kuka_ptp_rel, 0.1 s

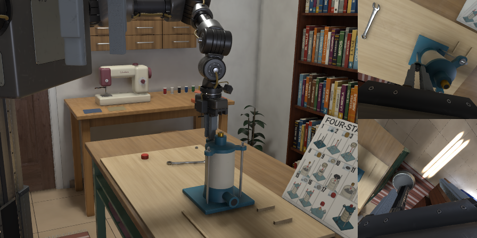R joints -20 135 28 112 -73 38 137, 425 -434 537, 0 0 -100, 0 -100 0, 110. L joints 94 43 -119 113 -65 -7 22, 456 312 209, 0 1 -100, 70 -71 0, 13. Torso joints 937. Base. Camera 622 -880 579, -21 94 -26, 98 22 0

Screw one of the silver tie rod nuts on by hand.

R: PTP_REL {A1 0.05, A2 -0.04, A3 -0.01, A4 0.04, A5 -0.02, A6 -0.01, A7 -0.01}
L: PTP_REL {A1 0.23, A2 -0.11, A3 -0.38, A4 -0.07, A5 0.27, A6 0.26, A7 -11.71}
L: GRIP(10.5)
